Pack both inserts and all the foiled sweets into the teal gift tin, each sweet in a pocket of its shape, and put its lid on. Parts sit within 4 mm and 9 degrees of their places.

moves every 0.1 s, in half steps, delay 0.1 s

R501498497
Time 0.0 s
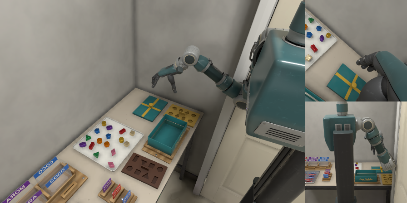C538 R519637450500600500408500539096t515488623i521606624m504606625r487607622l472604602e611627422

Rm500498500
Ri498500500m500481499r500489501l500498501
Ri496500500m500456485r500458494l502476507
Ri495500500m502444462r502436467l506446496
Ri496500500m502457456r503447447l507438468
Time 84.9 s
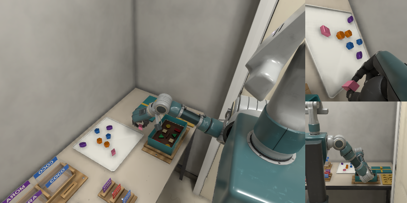C538 R491678425501595530400499505007t515530625i516561625m507544566r490541559l478540553e590653388

R583496576502532499500
R585494576502532499500
R586496573502532499500
R588494573500532500500
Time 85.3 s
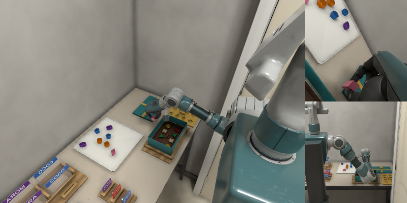C538 R508677441508595529404500528007t515530625i516561625m507544566r490541559l478540553e599651386

R589494570500532500500
R593494569502532499500
R595496567501532497500
R596496564501532497500
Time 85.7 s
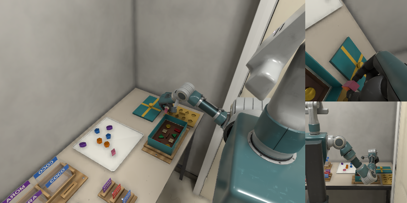C538 R529676458515595526414500551007t515530625i516561625m507544566r490541559l478540553e606648384

R595498562502532499500
R597508560500532500500e508502491
R593522554500532500500
R577542545502532499500
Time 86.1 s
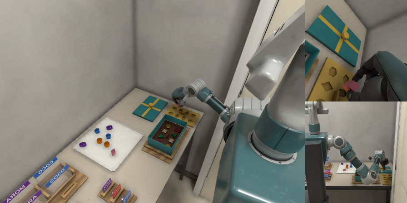C538 R549677471521595522427500569007t515530625i516561625m507544566r490541559l478540553e608648382

R559560534501532497500
R536564520501532497500
R518558509502530499500
R504544501502522499500
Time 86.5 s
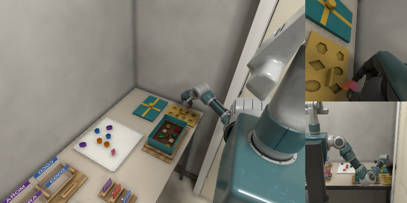C538 R560689477526595517445500583007t515530625i516561625m507544566r490541559l478540553e604653379

R499528498500512500500
R497512499
R499504498502502499500
hold
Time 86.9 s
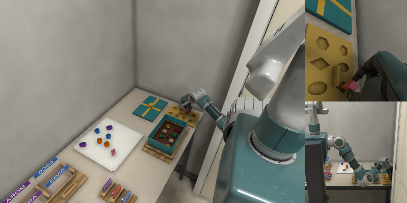C538 R560694477527595515452500588007t515530625i516561625m507544566r490541559l478540553e601654378

hold
R499504498
R502510499
R502518499
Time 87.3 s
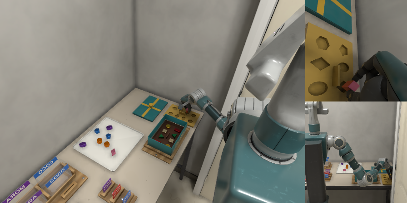C538 R560695478527595515452499588007t515530625i516561625m507544566r490541559l478540553e601655378

R502520499
R499514498
hold
hold
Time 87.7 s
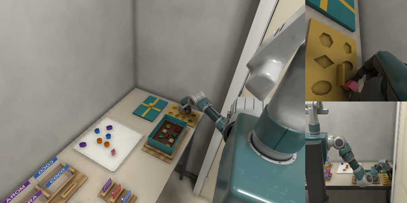C538 R561698478527595515452499588007t515530625i516561625m507544566r490541559l478540553e600655377

hold
R501500497t501504499i500497499
Rt500501500i500499500
Rt500499500i500501500
R499500498t500498500i500501500
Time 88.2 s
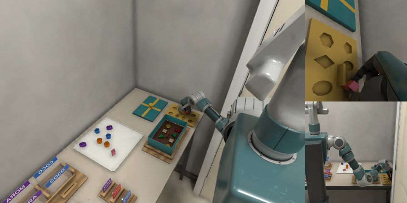C538 R561698478527595515452499588008t515530625i515562626m507544566r490541559l478540553e600655377

Rt500497500i500502500
R497494499t500497500i500503500
R493474498t500493500i500509500m500500502r500500502l500500502
R479452498i500509500m500500505l501498503
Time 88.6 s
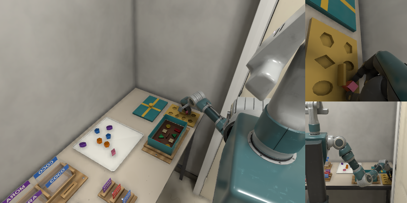C538 R560698478527595515452499588013t515526625i516564626m507544566r490541559l478540553e600655378

R444448497500502500500l501498503
R410458495500504500500m499500506r500500502l501499503
R388478491r500500502
R383490487500504500500l500500502
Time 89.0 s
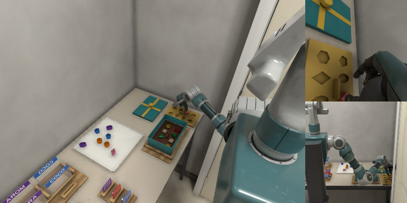C538 R548689477527595515454499589022t515521625i515573626m506544572r490541562l479539557e591656383

R383498482r500500502l500500502
R385500480500504500500m500500501r500500502
R386500477r500500502
R385502474500502500500r500500502
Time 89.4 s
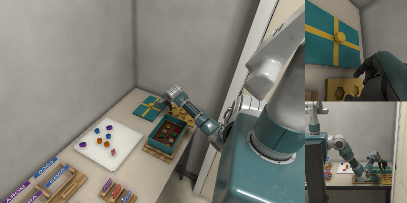C538 R524689475528595514456500590022t515521625i516573626m506543574r490541564l479539559e574657386

R388500471500502500500r500499501
R389502466500504500500r500499501
R390500464501504502500
R391500459501504502500
